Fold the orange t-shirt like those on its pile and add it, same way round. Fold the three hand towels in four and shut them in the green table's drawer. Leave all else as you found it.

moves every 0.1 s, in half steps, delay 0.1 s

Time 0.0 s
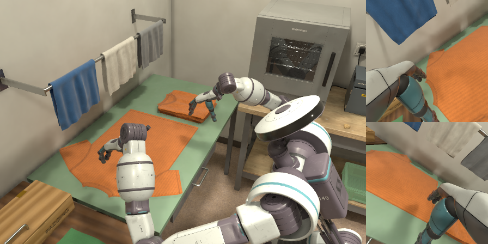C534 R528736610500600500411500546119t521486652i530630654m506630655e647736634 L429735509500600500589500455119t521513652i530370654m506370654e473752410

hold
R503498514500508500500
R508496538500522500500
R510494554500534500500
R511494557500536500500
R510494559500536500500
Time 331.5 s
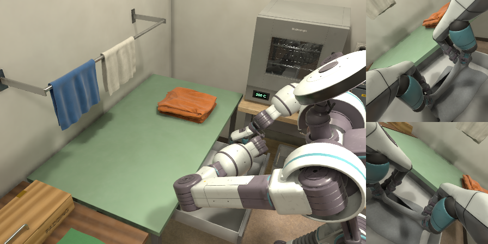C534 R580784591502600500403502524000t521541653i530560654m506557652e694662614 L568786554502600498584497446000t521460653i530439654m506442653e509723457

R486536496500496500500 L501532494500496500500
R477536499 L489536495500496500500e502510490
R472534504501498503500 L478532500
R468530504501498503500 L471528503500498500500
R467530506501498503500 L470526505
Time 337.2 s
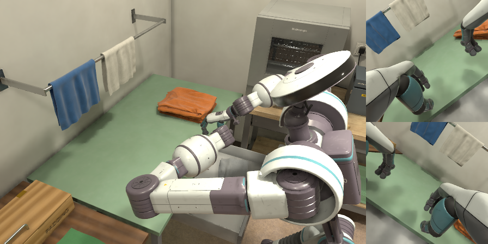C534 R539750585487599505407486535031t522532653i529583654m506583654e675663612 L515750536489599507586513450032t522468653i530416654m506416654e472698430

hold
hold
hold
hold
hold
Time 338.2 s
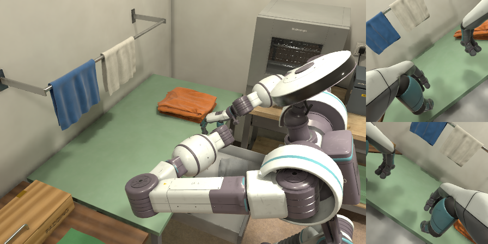C534 R539749585487599505408486536031t522532653i529583654m506583654e673663611 L514750536488599507585514450032t522468653i530416654m506416654e469698430

R479478498t500495500i500505500m500506500 L479478498t500505500i500495500m500495500
R471464496t500492500i500509500m500509500 L471464496502500501500t500508500i500492500m500492500
R463452495501502503500t500490500i500510500m500510500 L463452495501498503500t500510500i500490500m500490500e487466479
R450438494t500492500i500508500m500508500 L450438494501498503500t500508500i500492500m500492500e483454473
R441430495501502503500 L443430495501498503500e483450469
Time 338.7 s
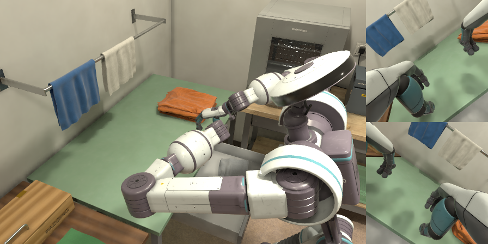C534 R531741584486599506408485536050t521523653i530594654m506594654e670666612 L507741536487599507586515451050t521477653i530407654m506406654e467693426

R437428495501500503500 L438426493501498503500e484450465
R435424494503500503500 L438424493501498503500e485450463
R438424493503502503500 L438426493501498503500e487454464
R438424493 L440424494503498503500e489454465
R437424495501502503500 L440424494e491454466
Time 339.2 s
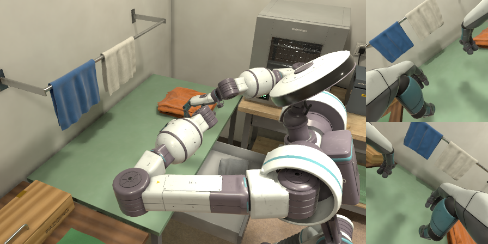C534 R515721582484598507409482537056t521520653i530596654m506597654e655676616 L490721534485599508586517452056t521480653i530404654m506403654e463680418

R437424495501502503500 L440424494501498503500e494454469
R437426495503502503500 L438424493501498503500e495458470
R438426493 L438424493503498503500e497458471
R438426493503502503500 L438426493e497460471
R438422493 L440424494503498503500e498460473
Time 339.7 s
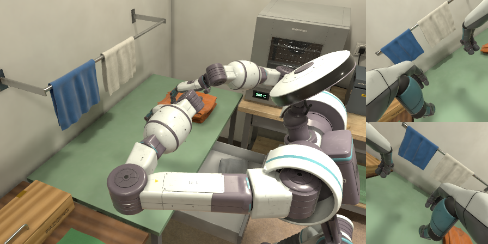C534 R498701581482598508410480538056t521520653i530596654m506597654e633683619 L474701532482598509586520454057t521480653i530403654m506403654e462669409

R438424493501502503500 L440424494
R438424493503502503500 L438424493503498503500
R438426493502502505500 L438424493
R438426493e417480491 L440426494502498505500e503462484
R434430496e416474488 L435428494e502462486
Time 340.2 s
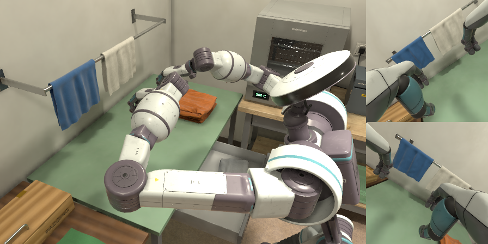C534 R481681579479597509411477539056t521520653i530596654m506597654e609682618 L457680530480597511587522455057t521480653i530403654m506403654e462659403

R430434496 L430434496e503466488
R424438496501502503500 L424440496
R418440498 L421440497502498501500
R418446498 L420446499
R418444498 L420444499
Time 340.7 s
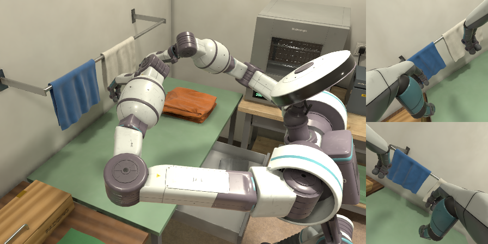C534 R461664578479597509411477540056t521520653i530596654m506597654e586675613 L438664529479597511587523457057t521480653i530403654m506403654e462651401

R420444499 L420442499501498503500e503472508
R420444499 L421442497e503470512
R420442499 L421442497e503476512
R418442498 L421444497502498501500e505474515
R418444498503502503500 L420444499
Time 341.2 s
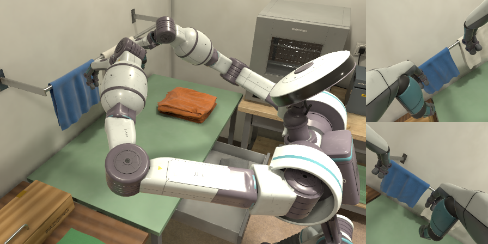C534 R440648578479597509411477540057t521520653i530596654m506597654e564666603 L416648529479597510587523457057t521480653i530403654m506403654e463644404

R418446498 L419444501
R419446501e439448450 L419446501501498503500
R416452503e440446446 L416454503
R412470513502502501500e443458441 L411472510
R407492519e443468439 L410492518
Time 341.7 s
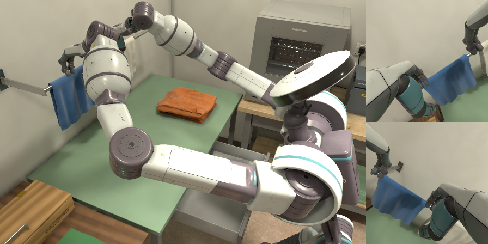C534 R418635578479597510412477541057t521520653i530596654m506597654e547652589 L394635529479597510588523459057t521480653i530403654m506403654e465637412

R410508523499500502500e450474444 L414508524500498500500
R420516525 L422516525
R433512524501500503500 L435512525
R445512522 L446508520
R458512517 L459508515
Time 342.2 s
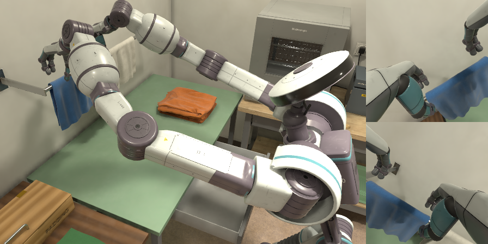C534 R398636583481598508411479541057t521520653i530596654m506597654e533644573 L375637534481598509589521459057t521480653i530403654m506403654e468635429

R469510517 L469510513
R477510514 L477512512
R485510511 L485510511499500502500
hold
R498502504
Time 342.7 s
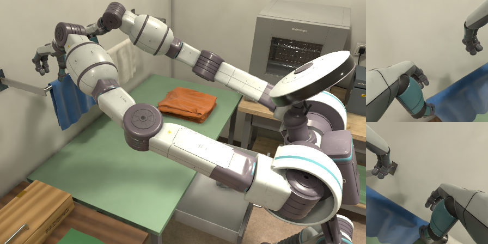C534 R390639586480598509411478541057t521520653i530596654m506597654e528641565 L367639537480598509589522459057t521480653i530403654m506403654e471634440

L502498501
hold
R500502500t500503500i500499500m500499500 L500502500t500497500i500501500m500501500
R508510501t500501500i501500500 L504510500t500498500i500500501
R517518501t500508500i500496500m500498500 L508518501t500492499i500504500m500502500
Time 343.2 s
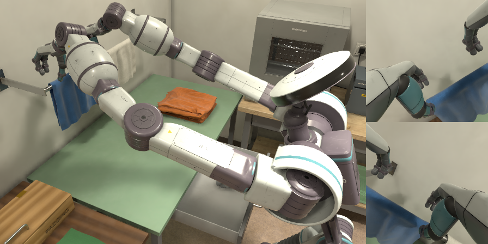C534 R390639586479597509412477541055t521521653i530596654m506597654e528641565 L367639537480597509588522459055t521479653i530404654m506404654e471634440

R512524503t500501500i500499500m500499500 L504522502t500499500i500501500m500501500e494512482
R501524503 L499524502i500501500e495510491
R495526502t500508499i500494499m500496499 L497524503t500493499i500506499m500503499e497510497
R494526499t500500501i500499500m500499500 L495526502t500500501i500501500m500501500e497512497
R493522501t500501500i500499500 L493524501t500499500i500501500
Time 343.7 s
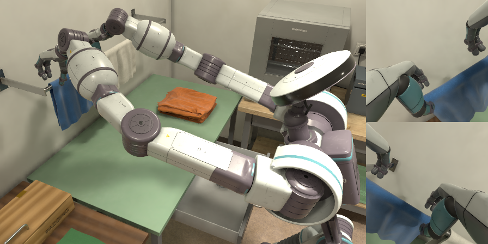C534 R392646587479597509412477541045t522527653i530591654m506593654e530647570 L368645537480597509588522459045t522473653i530409654m506406654e469638437

R495520502t500496501m500499501 L495522502t500504501m500501501
R497516501t500498500 L497516503t500502500
R499516502m500499500 L499514502
R497510501 L500510500
R497506501 L498508499
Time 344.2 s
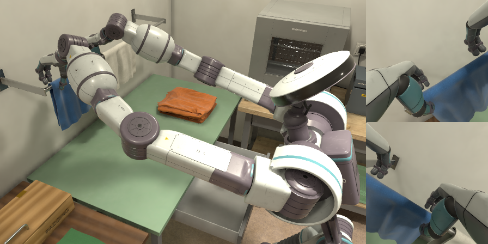C534 R391650587479597509412477541048t521524653i530592654m506592655e530650570 L367650538480597509588522459048t521476653i530408654m506407655e468640436

hold
R500502500
hold
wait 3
Rt500504500i500498500m500497500 Lt500496500i500503500m500504500
Rt500505500i500496500m500495500 Lt500495500i500505500m500505500
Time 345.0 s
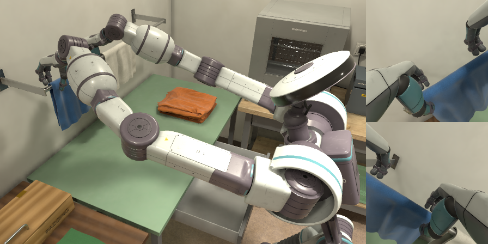C534 R390651587479597509412477541048t521524653i530592654m506593654e530651570 L367651538480597509588522459048t521476653i530408654m506407655e468641436

Rt500505500 Lt500495500m500505500
Rt500504500i500496500m500495500 Lt500496500i500505500m500505500
Rt500504500i500496500m500495500 Lt500496500i500505500m500505500
Rt500504500m500495500 Lt500496500m500505500
Rt500504500i500496500m500495500 Lt500496500i500505500m500505500
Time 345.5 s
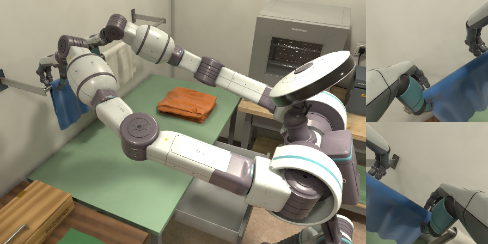C534 R390651587479597509412477541037t521530653i530587654m506586654e530651570 L367651538480597509588522459036t521471653i530414654m506414655e468641436

Rt500504500i500496500m500495500 Lt500495500i500505500m500505500
Rt500504500m500495500 Lt500495500i500505500m500505500
Rt500504500i500496501m500494500 Lt500494500i500505500m500505500
Rt500504500i500496500m500494499 Lt500497500i500505500m500506500
Rt500505500i500495500m500498499 Lt500498499i500505500m500506500
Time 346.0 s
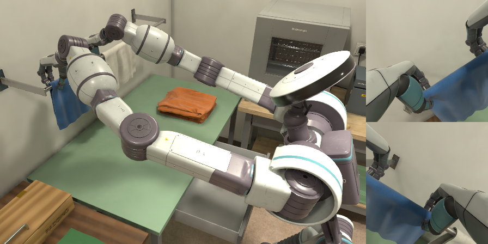C534 R390651587479597509412477541025t522536653i530582655m506581656e530650570 L367651538480597509588522459024t521467654i530422655m506423655e468641436

Rt500505500i500493500 Li500506500m500506499
Rt500506500 Li500506500m500507499
Rt500505499i500495499m500496499 Li500507500m500505499
Rt501513497i500490497m500492498 Li500508499m500502499
Rt501519494i500486495m500490497 Lt501491498i499507497m500505497
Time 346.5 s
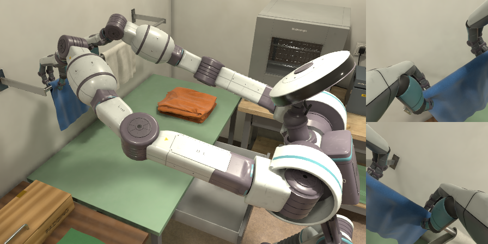C534 R390651587479597509412477541023t521537654i530580656m506581655e530650570 L366651538480597509588522459021t521468654i530426656m506426656e468641436

Rt502521494i500485495m500490497 Lt501484497i499511496m500508497
Lt502479495i499514494m501509496
hold
hold
Lm500509496
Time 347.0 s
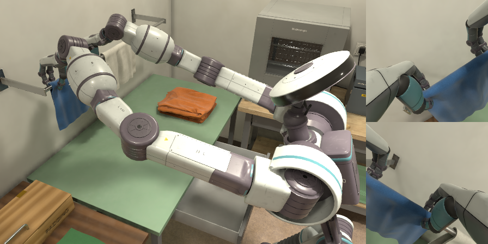C534 R390651587479597509412477541021t522538654i530579655m505580655e530650570 L366651538480597509588522459019t521466653i530428655m506427656e468641436

hold
hold
hold
hold
hold
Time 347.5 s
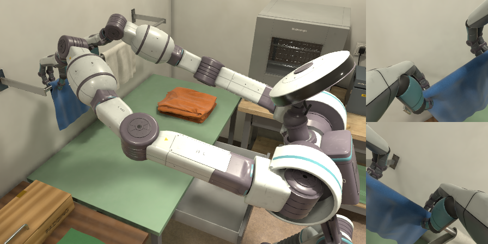C534 R390651587479597510412477541021t522538654i530579655m505580655e530650570 L366651538480597509588522459019t521466653i530428655m506427656e468641436

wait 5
L501496498
hold
hold
R503498499 L503492497
R503494499 L506488496
R505490498 L508486497
R505488498 L509482495
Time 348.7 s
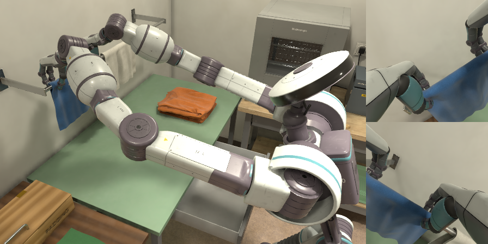C534 R390651587480597509411478541021t522537654i530579655m505579655e530650570 L366651538480598509588522459019t521466653i530427655m505427656e468641436

R508486497 L510480496
R508482497 L511478494
R508484497 L511478494
R506490496 L510476496t501481495
R505498498 L510480498
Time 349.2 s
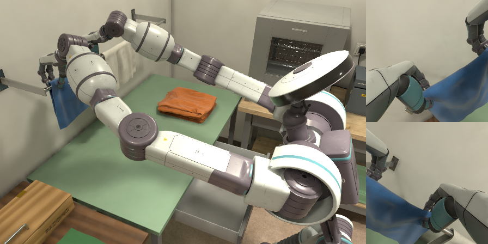C534 R391648587479597509412477541013t522540654i530572653m506574654e530649570 L367649537480597509588522459020t522466653i530426656m505425657e468640435

R502504501t501511496i499493498 L507492499
R499502502m501496499 L500508500i500509497
R498502499 L500504500
R501500498t501511496m500496499 L503502499
R503498499 L504500500t501489497i500510497m500505499
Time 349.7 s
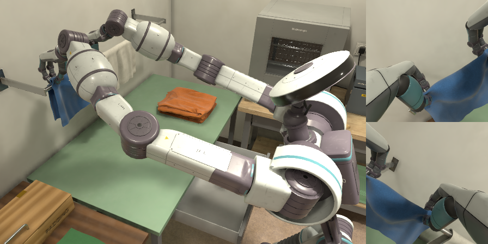C534 R391646587479597510412477541004t522548652i529571653m506573654e530648570 L368645537479597510588523459004t522457652i530433654m506432653e468638435

R503496499i500492498
R503496499m500496499 L503498499
R503496499 L503498499t501488497i499511496m501506498
R503494499 L504496500m501506498
R503492499t501512496i500492497m501497499 L504496500i499511496
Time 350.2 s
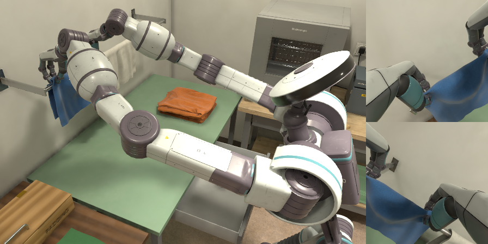C534 R392645586479597509412477541002t522548652i530571654m506571653e530648570 L368645537479597509588523459002t522456652i530434654m506433654e468638435

R503492499 L503494499t501487496m500506498
R502490501m500497499 L503492499i499512496
R503488499 L503488499t501486496
R503484499 L503486499
R503484497 L503484499i500512496m500505498
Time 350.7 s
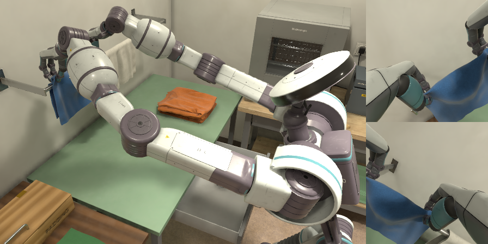C534 R392643586479597509412477541002t522549652i530571654m506570653e530646569 L369642537480597509588522459002t522457653i529435655m506435654e469637436

R503488499 L503488499
hold
Lt501484495i499512495m501505498
hold
Lm501505498
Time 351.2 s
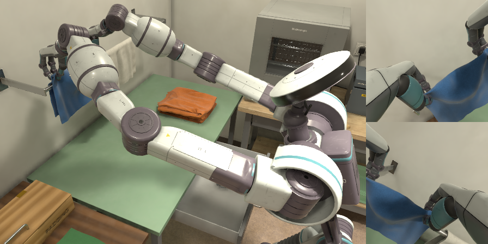C534 R393641586479597509412477541002t522549652i530571654m506570653e529645569 L369640536480597509588522459001t522458653i530436655m505436654e469636436

hold
L502500501
hold
hold
L500502500
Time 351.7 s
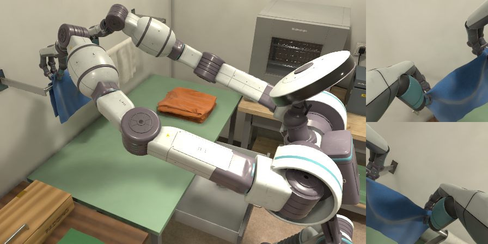C534 R393641586479597509412477541002t522549652i530571654m506570653e529645569 L369640537480597509588522459001t522458653i530436655m506436654e469636436

hold
hold
hold
hold
hold
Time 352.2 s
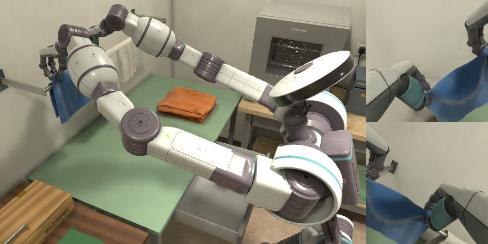C534 R392641586479597509412477541002t522549652i530571654m506570653e529645569 L369641537480597509588522459001t522458653i530436655m506436654e469636436

hold
hold
hold
hold
hold
hold
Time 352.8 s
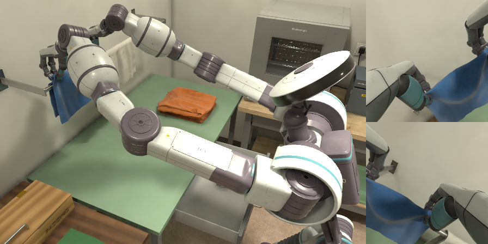C534 R392641586479597509412477541002t522549652i530571654m506570653e529645569 L369641537480597509588522459001t522458653i530436655m506436654e469636436

hold
hold
hold
hold
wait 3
R503498499e504490506 L501496498
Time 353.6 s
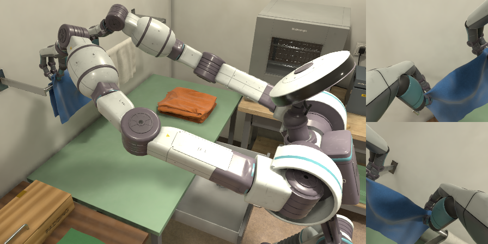C534 R392641586479597509412477541002t522549652i530571654m506570653e529645569 L369641537480597509588522459001t522458653i530436655m506436654e469636436

R510486496t502519493i499487495m501495498e508492508 L509484495t502476492i499517493m500508496
R521470492t502522491i499485494m501494497e512492512 L520470489t502473490i499519492m500509496
R528460486t503523491i500484494 L528460486501500503500t502472490
R532466485502500501500i500484494 L530466480i498520492m501509496e496486464
R532464485 L532464481
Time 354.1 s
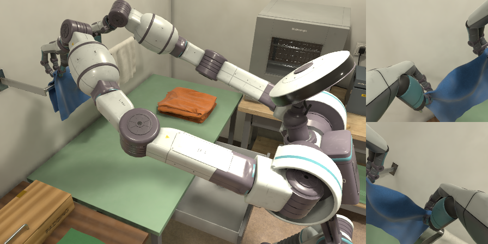C534 R397635584479597510412477541000t522550652i530571654m506570653e532643571 L373635534479597510588523459000t522457653i533437655m505438654e469635433

R536468487m500494498 L533468479502500501500t503471489i497520491m502509495
R538470483499500502500 L536472481i502521491m502510496
R542474483 L540472478
R548474479499500502500t502523491i500483494 L546472478500500500500
R552472481501500503500m500494497e530496532 L549470477501502503500
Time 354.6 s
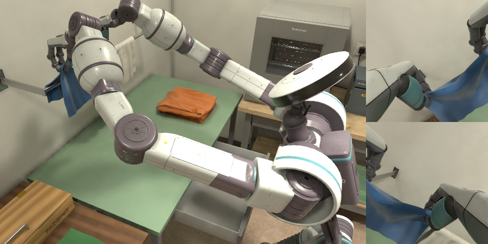C534 R407627580477597511412474541000t522550652i530571654m506569653e537643578 L383627529477597511588525460000t521457653i528437655m506439655e467632422

R555474478t502523490 L554474475i501521491
R558478477500500500500t502524490m500493497 L557478474502500501500
R558490475i498483493 L557490472
R559494473 L556496470t503470489e499498452
R563502468 L564502466498500499500m500510495e500496450
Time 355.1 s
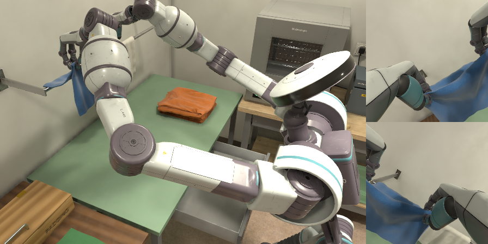C534 R422622574475596512413472541000t522550652i530570654m505568653e545645586 L398621522475596512587528460000t521457653i529437655m506439655e466632409

R569506466500498500500i500482493 L573506461498498499500e499504445
R569514466499496497500 L574514460499496497500e500508450
R563512470499494497500 L567514465499496497500i500522491e502504455
R539524480499494497500 L550522475497496497500t504470489
R517524492499494497500 L528524486499494497500
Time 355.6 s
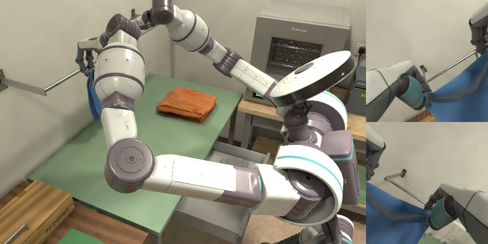C534 R439624565474596512412471538000t523550652i530570654m505568653e553650595 L416624512474596512588529462000t521457653i529438655m505439655e466633395

R499534497497490497500 L517534492500490496500t504469488
R489546500498486495500 L514548488498486495500
R483554499498482495500 L516554487497484497500
R480558496497480497500e508536508 L517560486497480497500e498514495
R478568495499478497500e508540508 L520568484498478495500e497516497
